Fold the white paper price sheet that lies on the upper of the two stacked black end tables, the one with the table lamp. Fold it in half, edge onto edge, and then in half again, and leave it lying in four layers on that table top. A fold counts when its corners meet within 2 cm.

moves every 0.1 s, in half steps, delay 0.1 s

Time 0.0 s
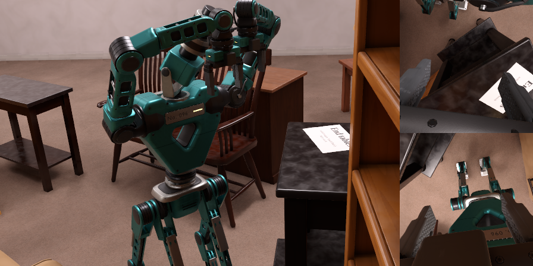C523 R510622612500600500415500447094e440584593 L532622652500600500585500553094e556594716

hold
L507506502502490501500
L516516504505476503500
L526522504508466506500
L530526505508460508500
L534530506509454510500
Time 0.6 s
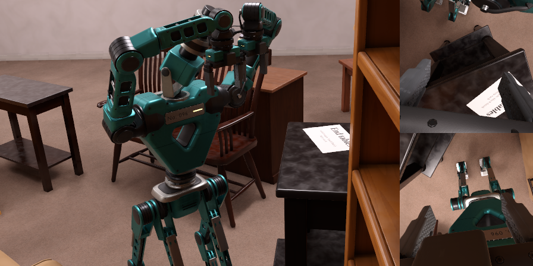C523 R510622612500600500415500447094e440584593 L537627653495600505570500572094e558596718

L537534507509448510495
L541536508507444513500
L545538507506440515500
L549540506506438517500e518538524
L551542508504436517500e516542529
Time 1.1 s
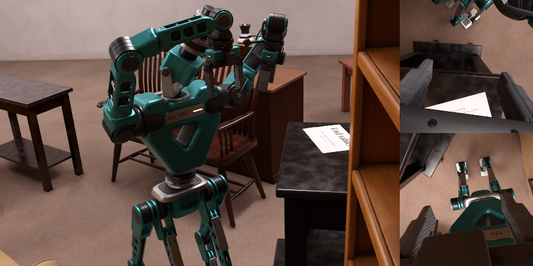C523 R510622612500600500415500447094e440584593 L547636655480598505527501596089e562603721

L553542507500434516500
L556544509500432516496
L558544508496432517500e508566541
L560544508494432518500e489554546
L558544508492432517500e467530548
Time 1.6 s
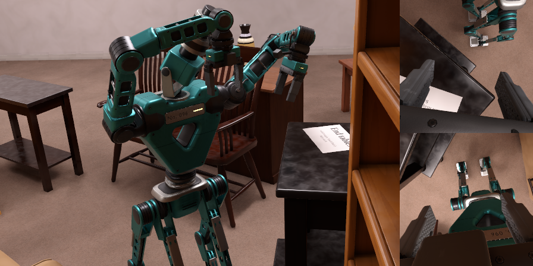C523 R510622612500600500415500447094e440584593 L565649657464592482457500590085e566622734

L560544510491432515495e450510548
L559544512489434513500e443498543
L559544512488436511500
L555540513487438507500
L552538512485440506500
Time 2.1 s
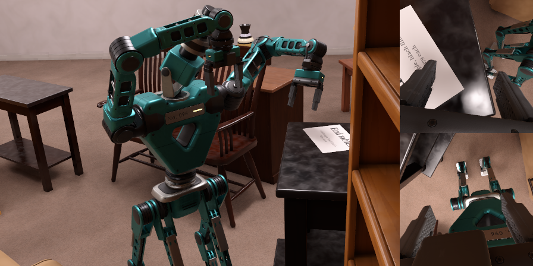C523 R510622612500600500415500447094e440584593 L581661660474584452412500547080e551623745

L548536511487446505500
L546534511488450503500
L542530510488454501500
L535526510490460501500
L529520509492466500500
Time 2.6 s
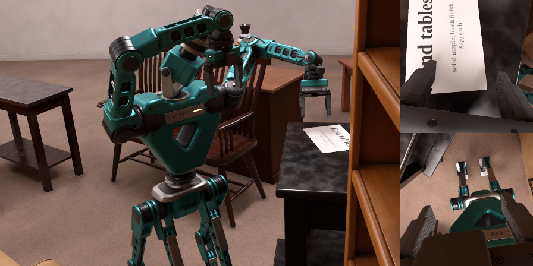C523 R510622612500600500415500447094e440584593 L593670663499576435400500502080e541622750

L524518506492472500500
L516512504496482499500
L507504502
hold
L500500500
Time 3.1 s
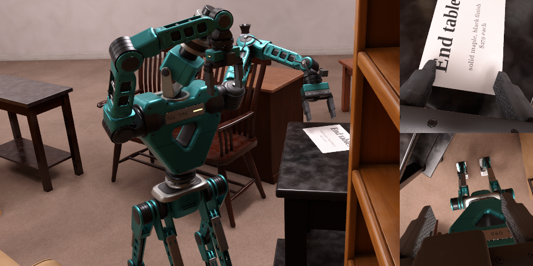C523 R510622612500600500415500447094e440584593 L597673664508573432401500488080e539622751

R500500500500500500494
R506508490501498498500 L500508500
R512520474506494492488 L502520501498500499500
R518530458509490487500 L504526501
R524536449510488483494 L504526501498500500500
R529542443512488483500e486532446 L502518501498500500500
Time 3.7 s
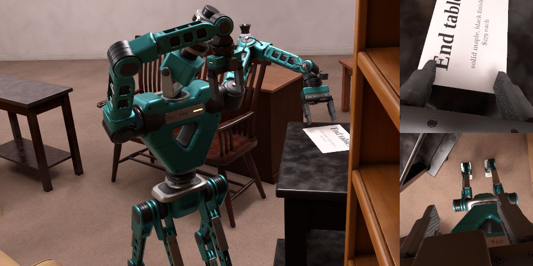C523 R513627605507600505419509443078e438588584 L597677664508572432401500488080e540624751

R529548437514486482494e490538443
R530550433516484482500e491548438 L497500497500502500500
R533552428515484480493e495556437 L493500489500504500500
R535556427515484480500e497562441 L488500478500508500500
R533558428518486481494e502566444 L483500467500514500500
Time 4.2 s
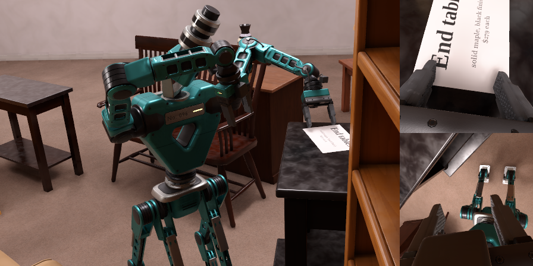C523 R522641587523595522431532435063e437602567 L597679663507572431400500490080e542625751

R530558431518486483500e504568451 L476500454500518500500
R529558435518486483495e508568459 L472500445500522500500
R525558444517488485500 L468500438500526500500
R521554451515490486496 L464500431500528500500
R515550461515492488500 L461500427500528500500
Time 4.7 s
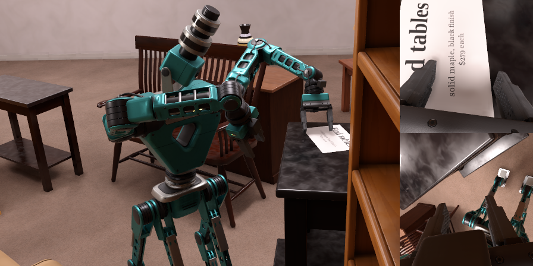C523 R529656571532586540445551434052e438617558 L590679650494572431400500508080e551626747

R510546473514496490496 L461500425500530500500
R507542488510498491500 L460500423500532500500
R504540499508500492494 L461500425500530500500
R505540505509500494500 L461500427498528500500
R507540511507500494500 L464498431498528500500
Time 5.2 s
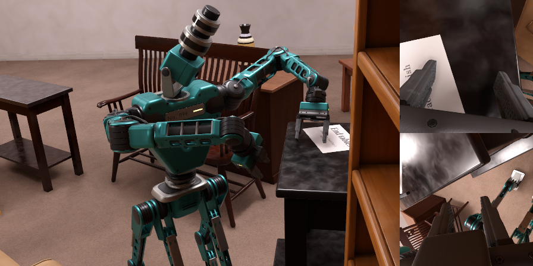C523 R532669565538577551454564439038e439631553 L579679629475572436407500537080e571634734

R512536515507500494500e499520496 L468500438500526500500
R513532519507500494500 L472500445500522500500
R516526521505500497500 L476500454500518500500
R516518521 L481500464500514500500
R516510523502500500500 L488498476498508500500
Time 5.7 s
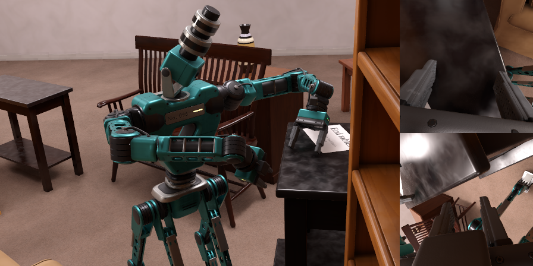C523 R535678569542571556457570443038e439637551 L570679613460572443418500557080e585654716

R516504523
R516500523 L498500500
R516498523
R515494519
R512486515
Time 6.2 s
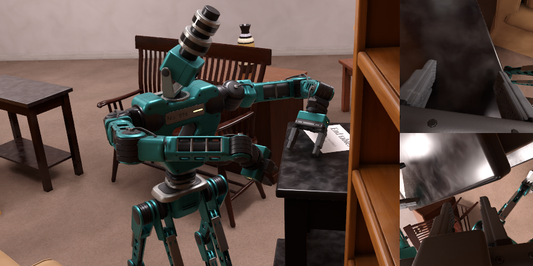C523 R540679576542571557457571444038e444638553 L569679610458572444420500560080e587657712

R509478512
R509472512500500500494
R514470515
R519474520500500500489
R522480523e519482512
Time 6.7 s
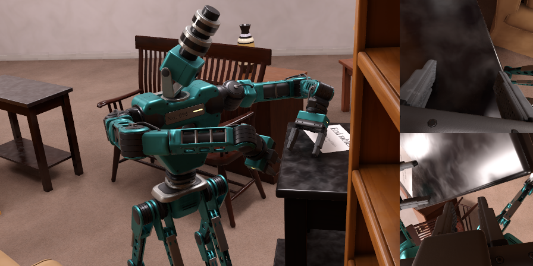C523 R543673579542571557457571444032e446635554 L569679610458572444420500560080e587657712

R524482523500500500490
R522484523
R518486522500500500491
R510492514
R501502504500500498494
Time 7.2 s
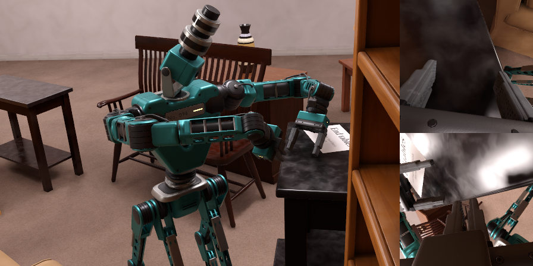C523 R549668586542571556457570443003e452631557 L569679610458572444420500560080e587657712

R497506497
R497508495
hold
hold
R500500498500500500510 L500498500
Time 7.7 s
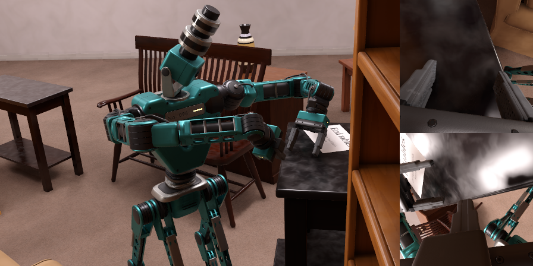C523 R549669586543571556458571443000e451632557 L569679610458572444420500560080e587657712

R494500491500500500509 L504486507502498500500
R487502483500500502516 L508472516501494498500
R480502478 L512468524501490498500
R477502475500500500515 L516472529502488500500
R476502471 L523482542502484500500
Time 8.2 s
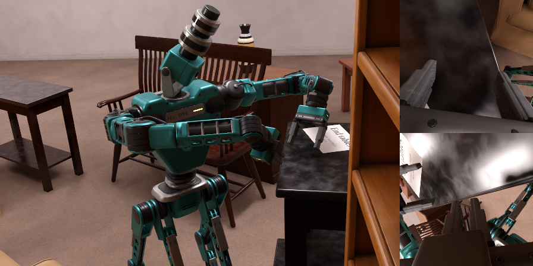C523 R545670582542571556457570443020e448633555 L571673614462573443417500555080e585651717

R474502470498500500508 L531496556500476500500
R474502470e478496493 L539500575500468500500e424410591
R474502470500500500506 L546500592500464500500e405416590
R476502471 L553500602500460500500e395434582
R479502474499500502500 L555500604500458500500
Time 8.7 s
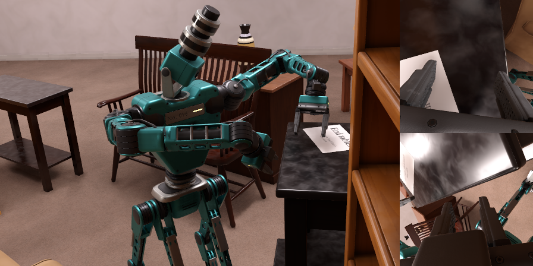C523 R539670574542571556457570443038e443633553 L580672631477573436406500534080e569633736

R484502479 L554500600500460500500
R488502485 L550500593502464500500
L539500575502470500500
R498500499 L531502556502476500500
L522510538500484500500
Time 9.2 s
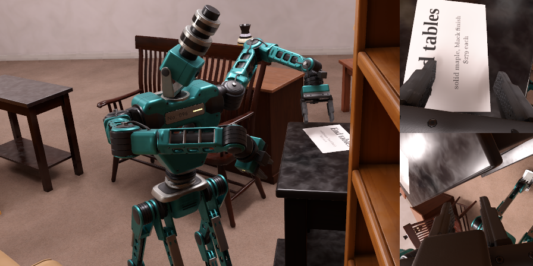C523 R535671569542572556457569443038e440633552 L594671658503573431400500496080e543625751

L515520525498490500500
L508526516498494500500
L505528511500496500500
L501522504500498500500
L500516500
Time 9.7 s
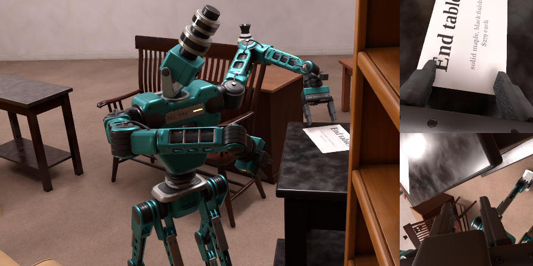C523 R535671569542572556456569443038e439633552 L597677664508572431401500488080e540626752

L500510500
L500508500
hold
hold
hold
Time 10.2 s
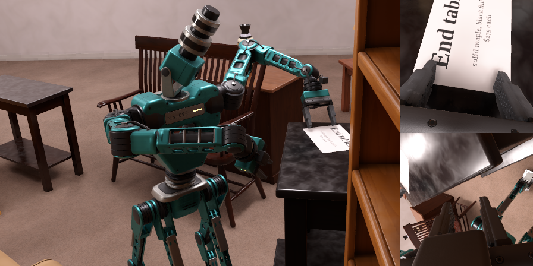C523 R535671569542572556456569443038e439633552 L597679664509572431401500488080e540627752

L500504500
L500506500
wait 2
R502500500 L493506487502506500500
L487506474502510500500
L481506464500514502500
L477506458500516502500
L474506453500518500500
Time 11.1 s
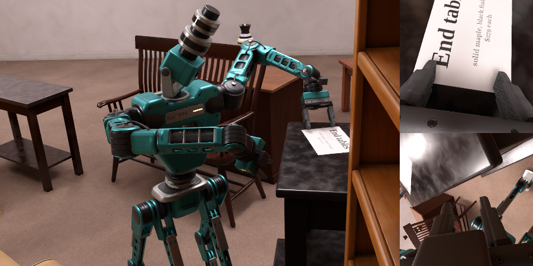C523 R535671569542572555456569443038e440633552 L595679659504572430400500494080e544627751

L473506449500520500500
L472506447502522500500
L470506446502522500500
L469506442500524502500
L468506440500524500500
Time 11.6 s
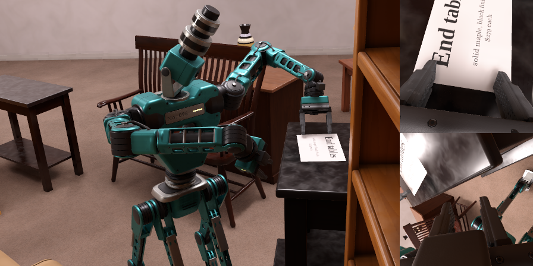C523 R535671569542572555456569443038e440633552 L587679645490572431401500515080e558630744

L468506440500524500500
L466506440500524500500
L468506440500524500500
L469506442502524500500
R500506500 L470506446502522500500
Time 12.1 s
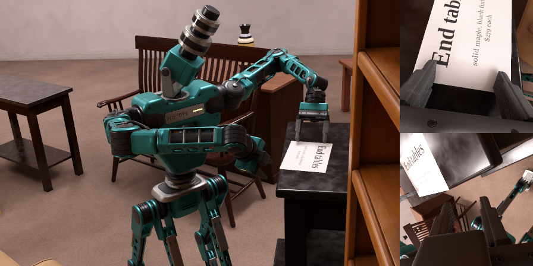C523 R535671569542572555456569443038e440633552 L579679630476572435406500535080e570636736

R500514500 L470506448500520500500
R502522501501500498500 L473506451500520500500
R503528503 L476506454500518500500
R503532503502500500500 L477506458500516500500
R503530505 L481506464500514500500
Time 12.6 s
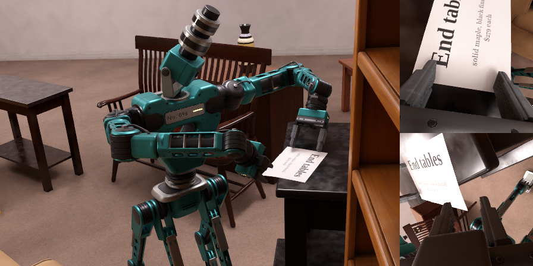C523 R535675570542571556457570443038e439636552 L572679617464572441415500552080e582648722

R504524507 L484506471500512500500
R506518509 L488506476500508500500
R509508512 L492506485502504500500
R513502517 L497506495502502500500
R518500520
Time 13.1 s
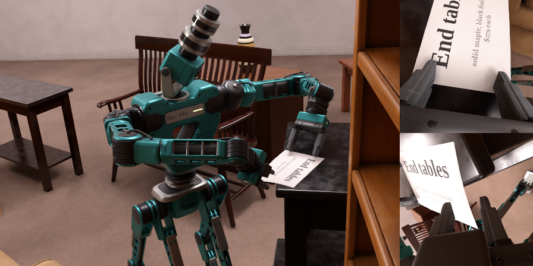C523 R536681572542571556457570443038e440639551 L569679610458572444420500560080e587655712

R518498522
R515492519
R512482515e508484506
R512474514e506482507
R512472514502500500494e512482507
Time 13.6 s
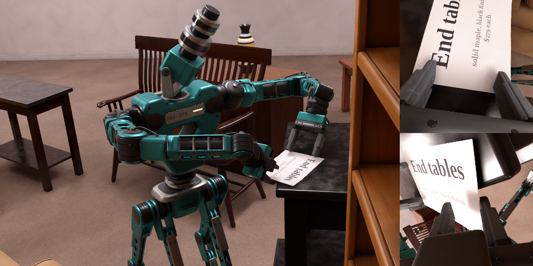C523 R541679577542571556457570443038e444637553 L568679610458572444420500560080e587655712

R516474515e515484509
R521478519500500500487
R524482523
R524482523500500500490
R520484522
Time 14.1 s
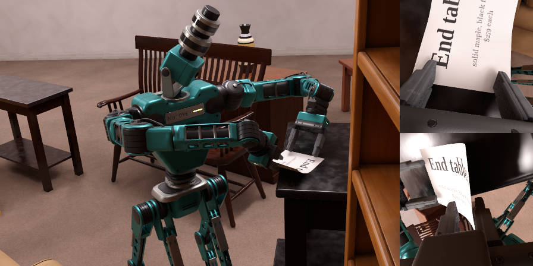C523 R545672582542571557457571444025e449633555 L568679610458572444420500560080e587655712

R516488521500500500491
R509496510
R500504500500500498494
R497508495
R497508497
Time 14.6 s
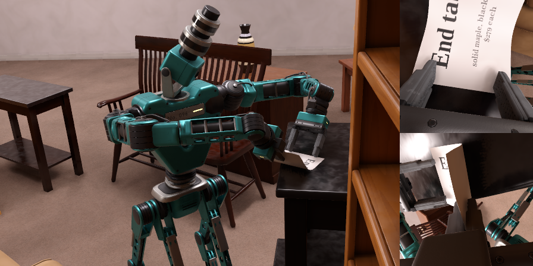C523 R549670586543571556458571443006e452632557 L568679610458572444420500560080e587655712

R500506498
hold
hold
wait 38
R500500500499500502500
R503494505490500509500
